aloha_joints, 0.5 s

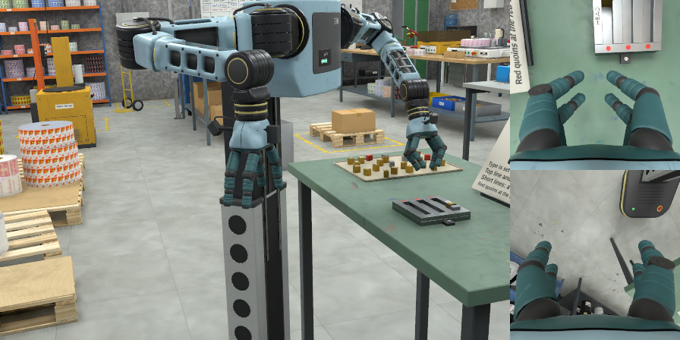R joints 91 147 -103 138 -100 82 82, 150 -481 1071, 0 0 -100, 0 100 0, 112, tips 19 -66 131, 19 66 131, -19 66 131, -19 -66 131. L joints 55 91 -100 133 55 -34 92, 319 255 957, 27 -33 -91, -77 -63 0, 29, tips 19 23 131, 19 -22 131, -19 -22 131, -19 23 131. Torso joints 858. Base. Camera 627 -1361 1369, -46 85 -25, 88 46 -4
[0.956, 1.587, -1.739, 2.323, 0.966, -0.587, 1.604, 0.26, 0.019, 0.023, 0.131, 0.019, -0.022, 0.131, -0.019, -0.022, 0.131, -0.019, 0.023, 0.131, 1.587, 2.557, -1.795, 2.401, -1.739, 1.438, 1.428, 1.00, 0.019, -0.066, 0.131, 0.019, 0.066, 0.131, -0.019, 0.066, 0.131, -0.019, -0.066, 0.131, 0.858, 0.000, 0.000, 0.000]

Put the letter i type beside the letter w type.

[0.979, 2.043, -1.914, 2.169, 1.920, -0.458, 0.285, 0.26, 0.019, 0.023, 0.131, 0.019, -0.022, 0.131, -0.019, -0.023, 0.131, -0.019, 0.023, 0.131, 1.587, 2.558, -1.794, 2.402, -1.740, 1.438, 1.428, 1.00, 0.019, -0.066, 0.131, 0.019, 0.066, 0.131, -0.019, 0.066, 0.131, -0.019, -0.066, 0.131, 0.858, 0.000, 0.000, 0.000]
